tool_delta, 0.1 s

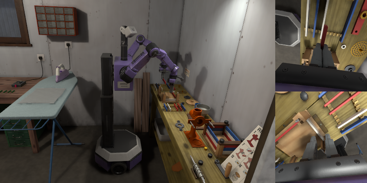R 342 625 1591, 0 100 0, -35 0 -94, 24. L 302 609 1920, 0 100 1, 100 0 9, 6. Base. Camera 760, 1 38 93, 100 -4 0

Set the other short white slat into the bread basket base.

R504537496500500527500 L427480500500499500494 B500500500
